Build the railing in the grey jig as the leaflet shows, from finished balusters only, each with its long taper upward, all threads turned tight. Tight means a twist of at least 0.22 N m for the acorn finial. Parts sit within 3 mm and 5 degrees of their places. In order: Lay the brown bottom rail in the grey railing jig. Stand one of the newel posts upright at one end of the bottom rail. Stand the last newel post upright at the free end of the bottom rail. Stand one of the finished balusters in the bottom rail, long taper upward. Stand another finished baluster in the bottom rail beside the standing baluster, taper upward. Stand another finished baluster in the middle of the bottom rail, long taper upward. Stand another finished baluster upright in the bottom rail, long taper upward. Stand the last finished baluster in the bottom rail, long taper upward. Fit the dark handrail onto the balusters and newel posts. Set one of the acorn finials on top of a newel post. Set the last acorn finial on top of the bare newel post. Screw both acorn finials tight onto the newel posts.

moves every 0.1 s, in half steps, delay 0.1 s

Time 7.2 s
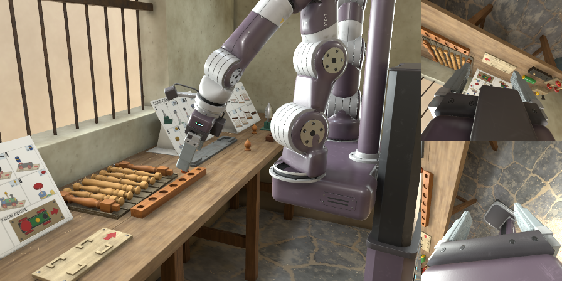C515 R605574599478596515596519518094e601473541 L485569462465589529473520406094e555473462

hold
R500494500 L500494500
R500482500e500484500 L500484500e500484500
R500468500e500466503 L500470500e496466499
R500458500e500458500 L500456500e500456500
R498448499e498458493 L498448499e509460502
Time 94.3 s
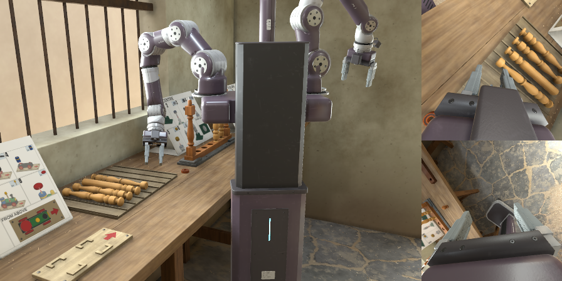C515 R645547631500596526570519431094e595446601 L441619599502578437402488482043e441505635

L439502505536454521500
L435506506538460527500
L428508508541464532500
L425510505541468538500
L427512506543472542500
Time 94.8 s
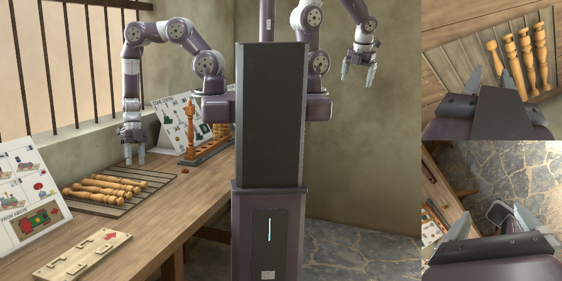C515 R644547631500596526570519431094e594446601 L423620599505596471423485438043e433497613

L429508512544474544500
L438500512543474545500
L448494505540476545500
L460490506538478541500e569538464
L466490509537480539500e521526470
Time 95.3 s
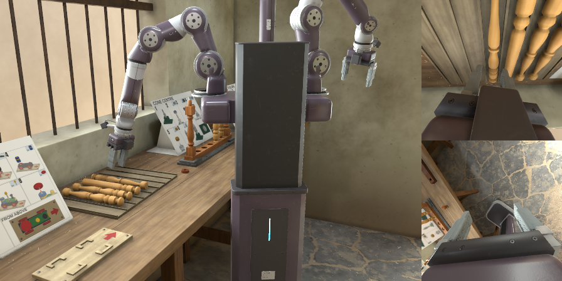C515 R644547631500596526570519431094e594446601 L403621601468595507449489415043e451503597

L469496506529484534500e498526476
L482508504520490522500e494528483
Re503496500 L492516506514496514500e490528487
L499516504e490520493
L503510503501500501500e493512499
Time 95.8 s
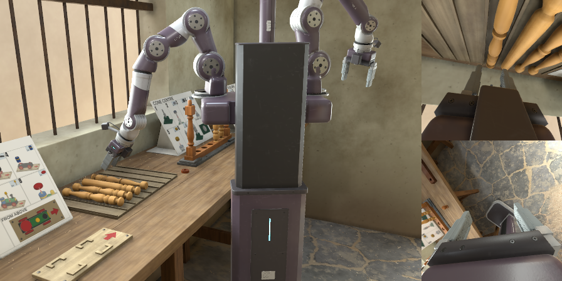C515 R644547631500596526570519431094e594447601 L396621602444579523462500408043e452510591

L503504503
L501500501
hold
hold
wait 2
L504500504
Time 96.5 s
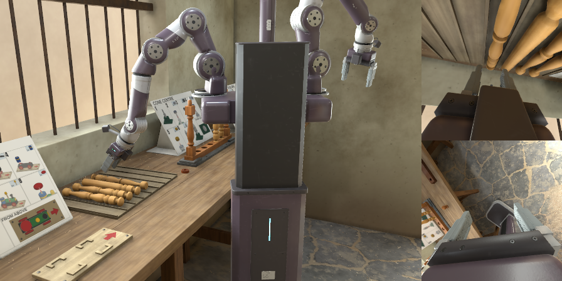C515 R645547631500596526570519431094e594447601 L396623602443579524462500408043e451512591

hold
hold
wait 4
L499504501
L497512500e486510497
L494522500e473518496
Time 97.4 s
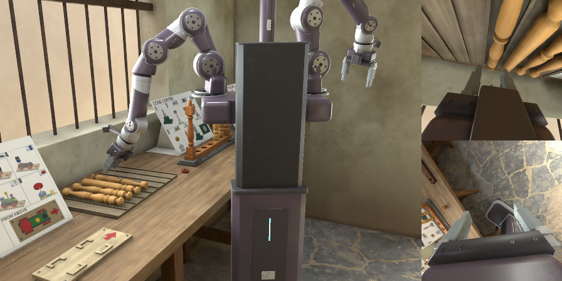C515 R645547631500596526570519431094e594447601 L397624602443579524462500408043e451512591

Re499500499 L494534500e475528497
Re500498500 L497540500e479536496
L500538500
L501528501
L503514500
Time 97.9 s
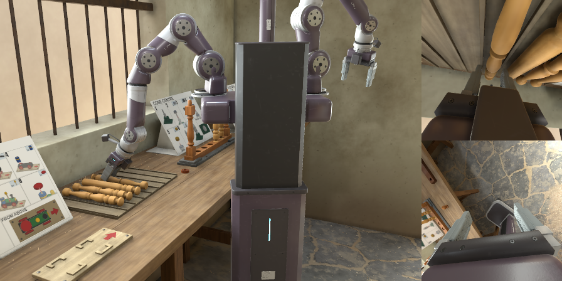C515 R644547631500596526570519431094e595446601 L395633602443579524462500408043e445520590

L503504500
hold
L501500501
L501500501500500500460
L501498501500500500460
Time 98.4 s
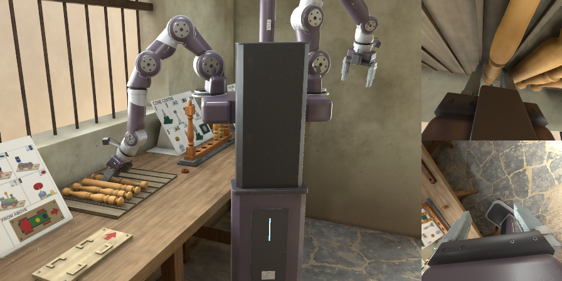C515 R645547631500596526570519431094e594446601 L396635602443579524462500408043e445523590

L500498500500500500468
hold
L501498501
hold
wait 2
L501490501
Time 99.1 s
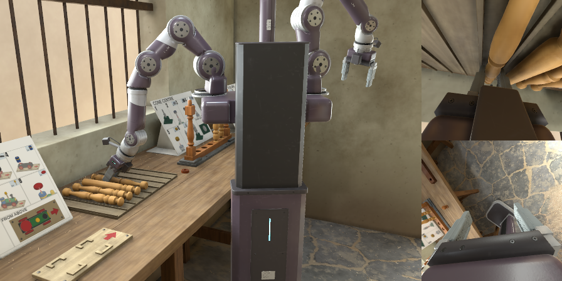C515 R645547631500596526570519431094e594446601 L396635602443579524462500408029e445523590

L501482501
L506468511499504501500
L512456525499512504500
Re501500499 L519450549499522507500e507458518
Re499500499 L530450572496532510500e504456530
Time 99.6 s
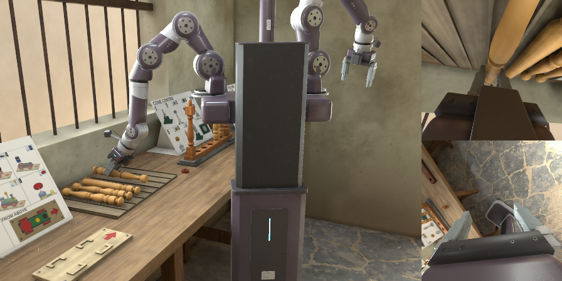C515 R644547631500596526570519431094e594446601 L397627606443578526456498410029e446516592

Re500502500 L539456592490544510500e505458544
Re499502501 L545466600484552507500e503462554
L547478600477554500500
L547490594472556495500
L544500583466554489500
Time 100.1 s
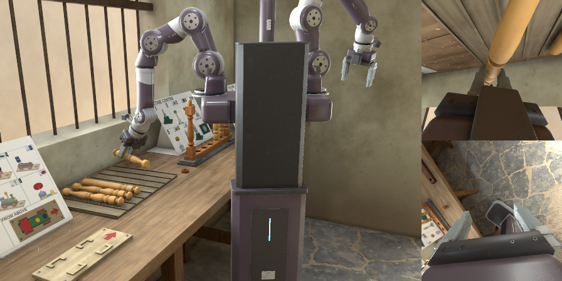C515 R645547631500596526570519431094e594447601 L409618631454581537423483439029e449505605

L540506570460550483500
Re501500501 L533504558453546482500e519486569
L530502549448542485500
L534492553450540488500
L541484563452542486500
